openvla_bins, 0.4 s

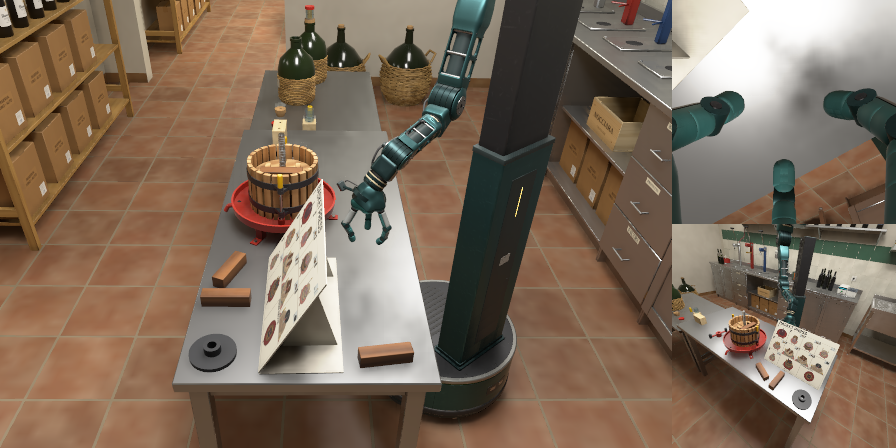R 84 27 1515, -2 82 57, 92 -20 33, 66, tips 0 -41 152, 36 21 153, -36 21 153. Base. Camera 982, 2 -82 -57

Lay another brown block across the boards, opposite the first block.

127 128 129 128 128 128 114 128 128 128 128 128 128 128 128 128 42 135 93
